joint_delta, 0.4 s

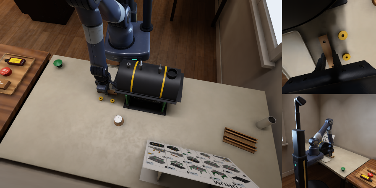R joints 14 49 117 -2 14 -94, 358 -73 780, -1 -1 -100, 99 -15 -1, 23. Torso joints 521. Base. Camera 821 132 1630, -47 0 -88, -3 100 1

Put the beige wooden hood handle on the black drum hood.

R499357515507628493478 B500500500
